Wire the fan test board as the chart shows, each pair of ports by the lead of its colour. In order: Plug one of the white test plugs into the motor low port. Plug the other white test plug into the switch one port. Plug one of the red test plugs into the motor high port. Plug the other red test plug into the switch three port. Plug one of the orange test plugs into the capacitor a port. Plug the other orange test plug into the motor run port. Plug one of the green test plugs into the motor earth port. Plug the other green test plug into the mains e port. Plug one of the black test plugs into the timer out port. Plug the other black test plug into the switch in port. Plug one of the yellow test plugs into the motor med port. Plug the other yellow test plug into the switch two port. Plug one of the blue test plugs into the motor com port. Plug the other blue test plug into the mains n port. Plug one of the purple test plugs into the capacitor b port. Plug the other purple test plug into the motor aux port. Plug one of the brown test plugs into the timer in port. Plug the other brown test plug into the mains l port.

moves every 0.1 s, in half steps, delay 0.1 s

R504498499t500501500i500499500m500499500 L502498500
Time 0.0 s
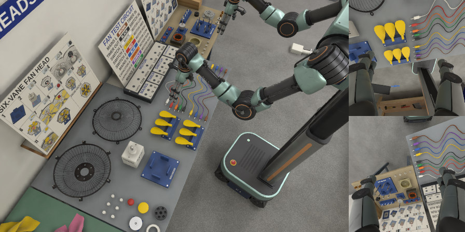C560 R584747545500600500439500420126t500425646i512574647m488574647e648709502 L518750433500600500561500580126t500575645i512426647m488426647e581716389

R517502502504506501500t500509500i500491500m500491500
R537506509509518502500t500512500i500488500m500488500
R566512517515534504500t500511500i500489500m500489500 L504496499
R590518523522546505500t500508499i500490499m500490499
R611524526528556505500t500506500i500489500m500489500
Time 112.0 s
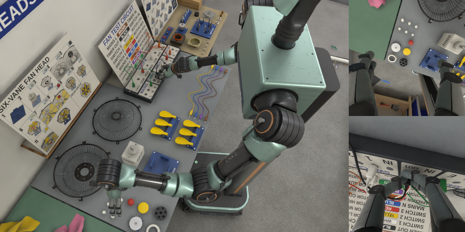C560 R488806501439573532476521405000t500493644i512497642m488513647e592726472 L457750309500600500505500600126t500575645i512426647m488426647e532716308

hold
hold
R507512504t500515492i500493496m500484494
R507504504t500499501i500499500m500499500
R507502502t500498501i500501500m500501500
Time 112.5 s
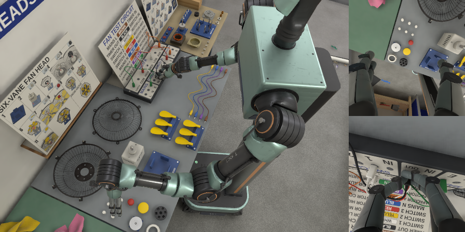C560 R488806501439573532476521405000t500494643i512497642m488514647e593726472 L457750309500600500505500600126t500575645i512426647m488426647e532716308

R509496502t500499500m500499499
R518480498t500499499i500501499m500500499
R529460491t500497500i500502500m500501499
R545436489t500492501i500513503m500504499
R555418491500506502500t500491501i500516503m500503499
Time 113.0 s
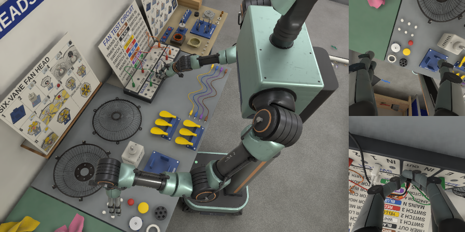C560 R492801500441574532475521405001t500490644i512500642m488517647e601723475 L457750309500600500505500600126t500575645i512426647m488426647e533716308

R566414500502530508500t500493501i500514503m500500499
R568422510502558516500i500509502m500498500
R564440519504578524500
R561456524506586525500i500503501
R563468530506592525500
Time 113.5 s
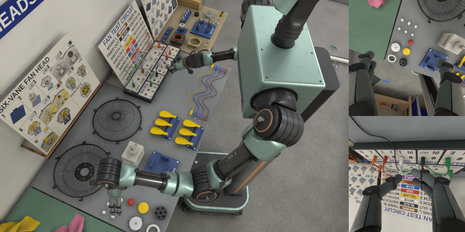C560 R507784501448568552443518420018t500482645i512516646m488518647e613719473 L457750309500600500505500600126t500575645i512426647m488426647e533716308

R564476536504592526500
R568486541504592526500
R571494546506592525500
R572502550506592525500
R573508554506592525500t500499500
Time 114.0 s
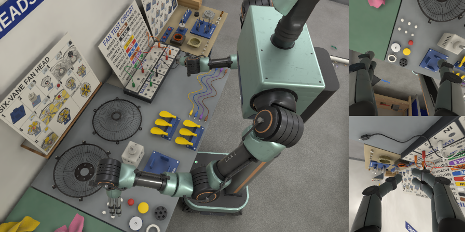C560 R525778511490558581401502486019t500482645i512518646m488518647e608723463 L457750309500600500505500600126t500575645i512426647m488426647e533716308

R571514553504590524500
R571520553504590524500
R569526553504592526500
R564534552504592524500
R555542546503586522500
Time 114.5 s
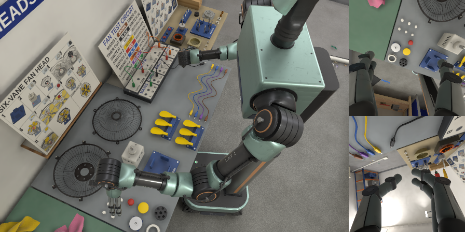C560 R545783525540558571423479561020t500481645i512518646m488518647e596722478 L457750309500600500505500600126t500575645i512426647m488426647e533716308

R549548540503578522500
R538554528502558518500
R525554517500532510500
R512536505499514506500
R504514499
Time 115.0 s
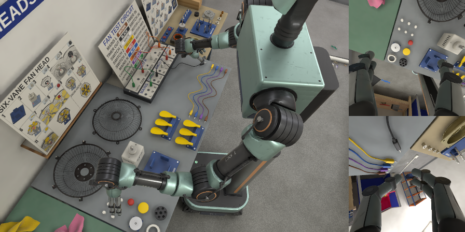C560 R556796533564565541473469591020t500481645i512518646m488518647e585719489 L457750310500600500505500600126t500575645i512426647m488426647e533716308

hold
R502498500
R502500500
R500514502
R500532502500502500500
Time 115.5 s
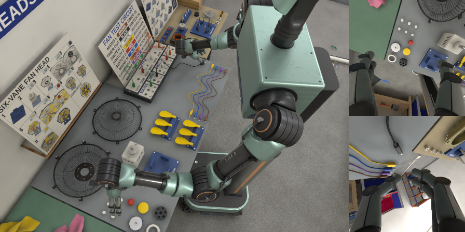C560 R557798533564566539476469592020t500481645i512518646m488518647e584719489 L457750309500600500505500600126t500575645i512426647m488426647e533716308

R499546502502504500500
R499552502502504500500
R500550500500502500500
R500542500t500502500i500497500m500496500
R502532500t500504500i500495500m500495500
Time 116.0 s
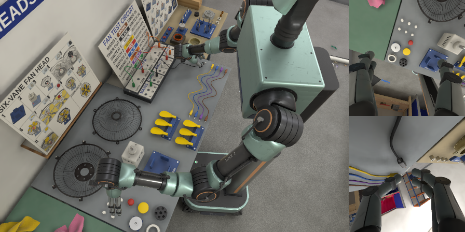C560 R556809534566565538478469592020t500481645i512518646m488518647e573722484 L457750309500600500505500600126t500575645i512426647m488426647e533716308

R502522500m500495500
R502512500t500504500i500495500m500495500
Rt500504500i500495500m500495500
Rt500504501i500495500m500494500
Rt500499501i500499500m500494500
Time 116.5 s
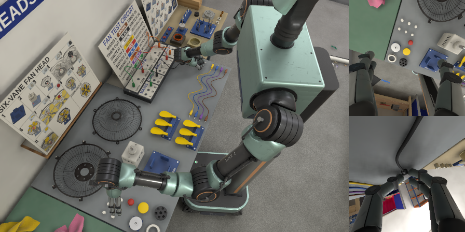C560 R556815534566565538478469592008t500486645i512512647m488511647e567722482 L457750309500600500505500600126t500575645i512426647m488426647e533716308

Rt500501500i500498500m500497500
Rt500512495i500490496m500492496
Rt500524487i500480491m500484491
Rt500528483i500476487m500481488
Rt500519489i500478489m500490494
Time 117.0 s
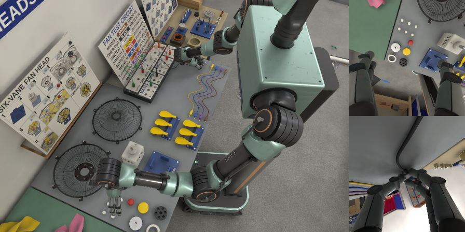C560 R556815534566565538478469592000t500491644i512512648m488498642e567722482 L457750309500600500505500600126t500575645i512426647m488426647e533716308

Rt500513494i500480491m500497499
Rt500510496i500481492m500499500
R501490498
R500472498
R491450496501502504500
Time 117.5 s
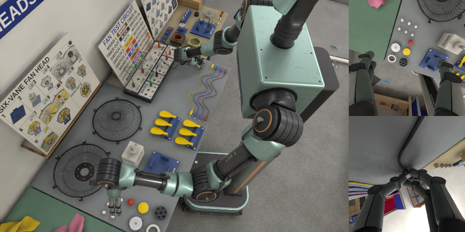C560 R556814534566565538478469592000t500491644i512512648m488498642e568722482 L457750309500600500505500600126t500575645i512426647m488426647e533716308

R480430493500506510500t500513494i500481491m500496498
R466418488501510520500t500514494i500480491
R452418481501518537500t500517491i500478489m500493496
R440422475500524551500t500521489i500474487m500491495
R427426470499530564500t500523486i500472485m500489493
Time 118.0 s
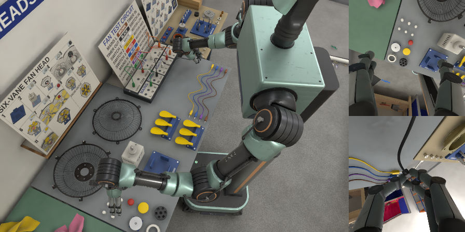C560 R549798531557574534489465593000t500491644i512512648m488498642e583718490 L457750309500600500505500600126t500575645i512426647m488426647e533716308

R418434467497534573500t500526484i500469483m500487492
R409442463498536577500t500527483i500468482m500487492
R406452459498536577500m500487492
R407464457498536577500i500467481
R408474459497538579500
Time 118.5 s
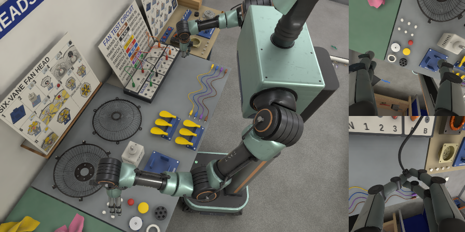C560 R526783523510596525536473589000t500492644i512512648m488495641e595700509 L457750310500600500505500600126t500575645i512426647m488426647e533716308

R412486462497536581500
R420496466499534579500
R420516466499532572500
R418538467499528562500
R434562473502518541500
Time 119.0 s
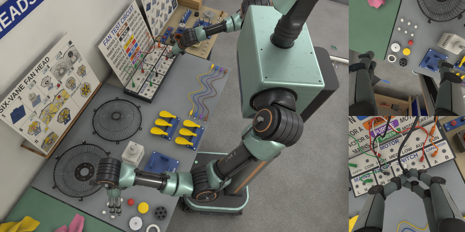C560 R502781513456585530568510573000t500492644i512512647m488495641e603704502 L457750310500600500505500600126t500575645i512426647m488426647e533716308

R456582480t500526484
R476580487501502506500
R492566494
R502536500
Rt500522487i500469482m500490494
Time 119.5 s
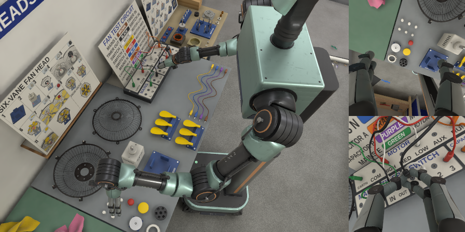C560 R491798509444575535571522567000t500492644i512512647m488495641e596721481 L457750309500600500505500600126t500575645i512426647m488426647e533716308

R502500500t500517492i500473486m500494497
Rt500511495i500477489m500498499
Rt500509496i500479490m500500501
Ri500480490m500499500
hold
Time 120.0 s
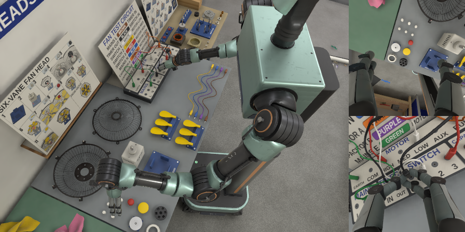C560 R491800509444575535571522567000t500491645i512512647m488497642e595722480 L457750309500600500505500600126t500575645i512426647m488426647e533716308

hold
hold
R504502501500500502500
R507506502499500504500
R506508501
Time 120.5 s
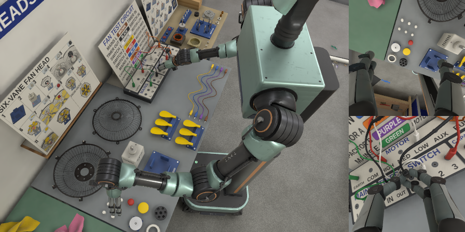C560 R491800509444575535571522567000t500490645i512511647m488497643e596722480 L457750309500600500505500600126t500575645i512426647m488426647e533716308

R502508501500500502500
R502510500
R502510500
R502506500
Rt500513494i500480490m500497498
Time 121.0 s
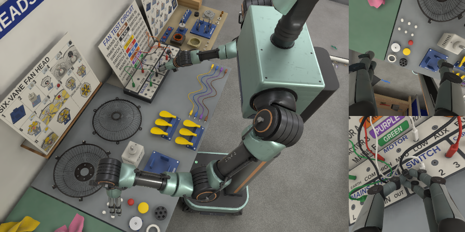C560 R492803509442574534570524567000t500490645i512511647m488497643e595722479 L457750309500600500505500600126t500575645i512426647m488426647e533716308

Rt500516493i500477489m500495497
Rt500519490i500475487m500493495
R502502500t500524487i500471484m500490494
R502508501t500526484i500469482m500488492
R502514501t500527484i500468481m500488492
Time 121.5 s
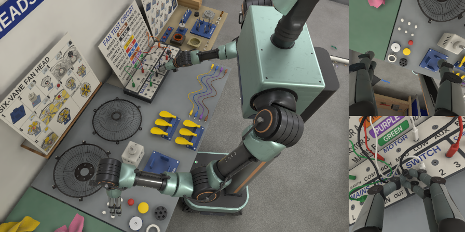C560 R492803509442574535570524567000t500490644i512511647m488495641e595723479 L457750309500600500505500600126t500575645i512426647m488426647e533716308

R504512501
hold
R504504501
hold
hold
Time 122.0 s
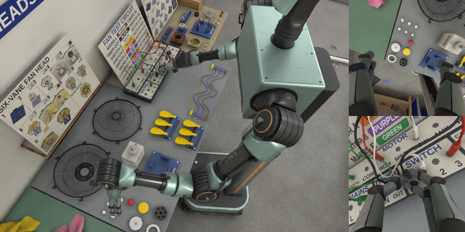C560 R492805509442574535570524567000t500491644i512511647m488494641e594723478 L457750309500600500505500600126t500575645i512426647m488426647e533716308

hold
R504508501
R504512501
R505514503
R505516503
R505520503
R507522504
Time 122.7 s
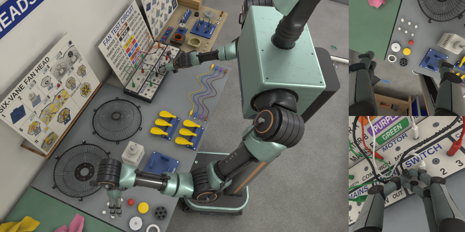C560 R492805509442573535570524567000t500491644i512511647m488494641e594723478 L457750309500600500505500600126t500575645i512426647m488426647e533716308

R505522505
R507520504
R507520504t500529481i500471485
hold
hold
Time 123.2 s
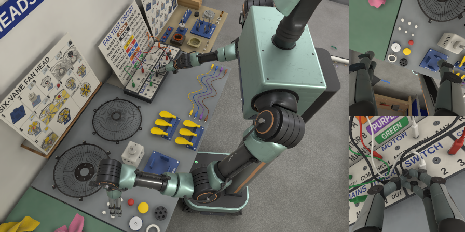C560 R492806509441573535570524567000t500491644i512511647m488494641e593724477 L457750309500600500505500600126t500575645i512426647m488426647e532716308

R509512504t500522487i500477490m500491495
R509504504t500508496i500492497m500497498
R509502504t500499500i500500499m500501500
R511496502i500500499
R517484496t500499500i500502500m500502500
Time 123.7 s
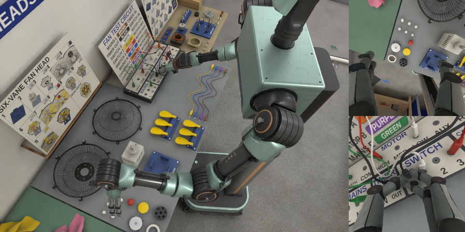C560 R492806509442574535570524567000t500490644i512512647m488495641e594723477 L457750309500600500505500600126t500575645i512426647m488426647e532716308

R527466491t500499499i500502500m500503500
R540442488t500494500i500506500m500513502
R552424487501498498500t500494501i500505500m500517504
R569412496506486484500m500517505
R581414503512472466500t500497501i500501500m500512504
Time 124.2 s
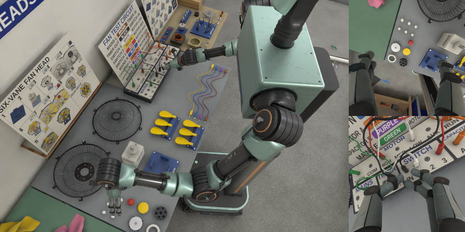C560 R500796507443574535570523567010t500484644i512517647m488505642e605718483 L457750309500600500505500600126t500575645i512426647m488426647e533716308

R585430512518460448500
R587448518523452435500m500504501
R593464527526446430500
R600474531526446428500
R609486535526446428500
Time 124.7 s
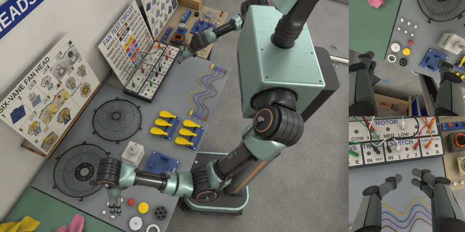C560 R522780510469589532543483588019t500481645i512518647m488517646e609691510 L457750310500600500505500600126t500575645i512426647m488426647e532716308

R616496538526446428500
R617508539526446430500
R615518542528444429500
R609530541526446430500
R604540537526448430500
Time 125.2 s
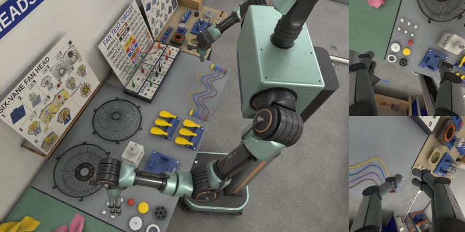C560 R551780520507588548478455586019t500481645i512518647m488518646e610684513 L457750309500600500505500600126t500575645i512426647m488426647e533716308

R590552530525452434500
R573560521521458443500
R548562513515472461500
R524556506510484481500
R509536502504492493500
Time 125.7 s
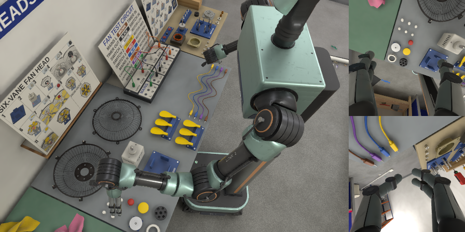C560 R573793528526568569427468560019t500481645i512518647m488518646e621706488 L457750309500600500505500600126t500575645i512426647m488426647e533716308

hold
hold
hold
R500516502
R499534502500502502500
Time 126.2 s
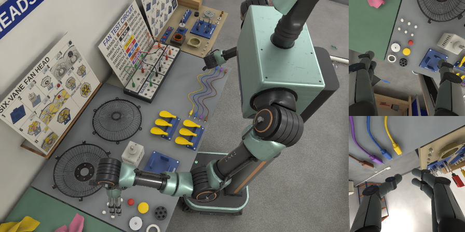C560 R574798528526565571424469557019t500481645i512518647m488518646e620709483 L457750309500600500505500600126t500575645i512426647m488426647e533716308

R497548503
R497554503500502502500
R498552500
R500544498498502500500t500503500i500495499m500496500
R496532501t500504500
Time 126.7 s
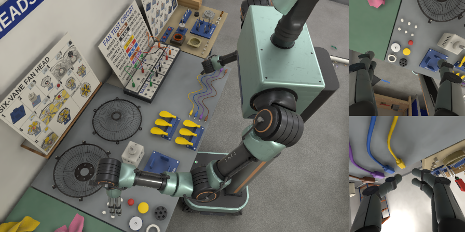C560 R573811529527565571425468558019t500481645i512518647m488518646e612717476 L457750309500600500505500600126t500575645i512426647m488426647e533716308

R495520503t500504500i500495500m500496500
R497510503t500499500i500496500m500496500
R500502500i500496500m500496500
Ri500495500m500496500
Ri500495500m500495500
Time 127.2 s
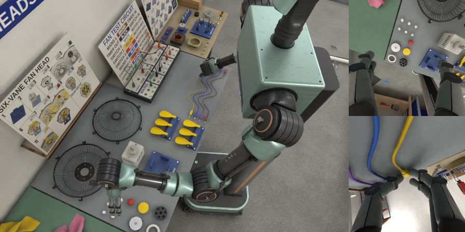C560 R572815530527566570425469558010t500484645i512512646m488512646e610719476 L457750309500600500505500600126t500575645i512426647m488426647e533716308

Ri500495500m500495500
Ri500501500m500495500
Rt500505499i500496498m500497499
Rt500517493i500486493m500488494
R502496500t500528485i500476488m500481488
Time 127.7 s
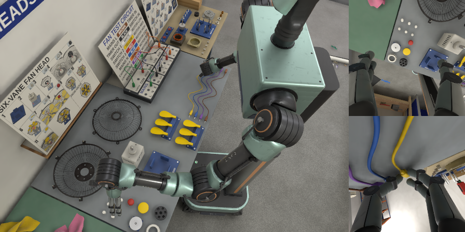C560 R572815529527566570425469558007t500483645i512509647m488506646e610719476 L457750309500600500505500600126t500575645i512426647m488426647e533716308

R498480499t500522488i500478489m500485491
R492458500500500502500t500514494i500479491m500495498
R475434498498502507500t500508497i500482492m500501501
R454414497493508512500
R427408497484520527500t500511496i500481491m500498500
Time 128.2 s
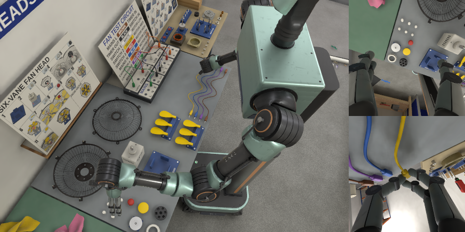C560 R569807529526567570426468559000t500489643i512510648m488496641e614716479 L457750309500600500505500600126t500575645i512426647m488426647e533716308

R404410495474530544500t500514493i500478489m500495498
R387416493466534554500t500518491i500476487m500493496
R382428490464536554500t500520489i500474486m500491495
R373434488462538557500t500523487i500471484m500490494
R375446487464538554500t500525485i500469481m500488492
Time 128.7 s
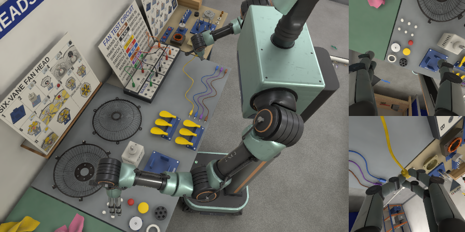C560 R544786527511588547457462582000t500489643i512510647m488495641e607696507 L457750310500600500505500600126t500575645i512426647m488426647e532716308

R372452488464540556500
R368460489463540560500t500525485i500468481
R366470490460542563500m500489493
R368480489458542566500
R372496490459544568500
